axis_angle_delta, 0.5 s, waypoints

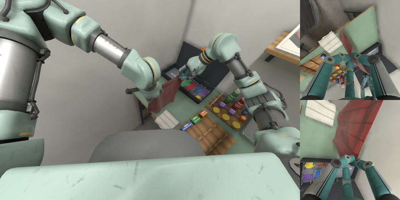R 530 -208 1061, 16 45 -88, 86 38 35, 8, tips 0 6 144, -10 13 141, -5 -12 144. L 414 -37 1063, 35 -15 -93, 78 59 20, 0, tips 0 10 144, 3 -4 142, -7 -4 143. Base. Head -3 56. Camera 98 -6 1493, 55 -3 -83, -5 -100 0

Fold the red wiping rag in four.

right position: 0.2 0.3 0.3; rotation: -0.38 -0.05 -0.92 0.2; gripper: 4.3; thumb: 0.0 1.9 -1.6; index: -1.7 -2.8 -2.3; middle: 3.3 -0.4 -2.7
left position: 0.2 0.1 -0.1; rotation: 0.96 0.25 0.14 7.9; gripper: 1.9; thumb: 0.0 -2.1 -1.4; index: -2.2 1.4 -2.1; middle: 2.5 1.4 -2.1
base: 0.0 0.0 0.0
